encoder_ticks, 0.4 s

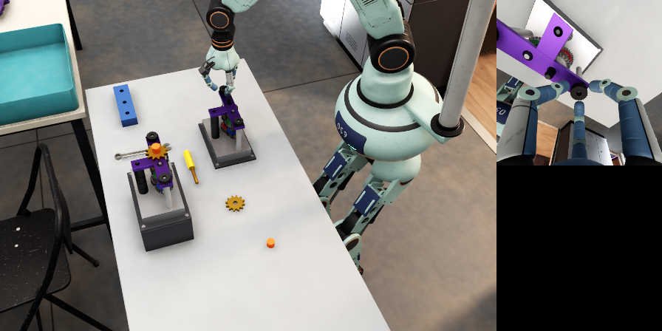R joints 31 19 111 6 43 58, 374 -234 159, 1 0 -100, -7 -100 0, 35, tips 0 -26 146, 22 13 146, -22 13 146. Torso joints 275. Base. Camera 899 843 1147, -33 -58 -75, -87 49 1
2405,2269,3311,2117,2532,2709,35,0,-26,146,22,13,146,-22,13,146,275,0,0,2048

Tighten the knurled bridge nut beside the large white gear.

2405,2271,3308,2116,2538,2134,36,0,-27,147,22,12,146,-22,12,146,275,0,0,2048
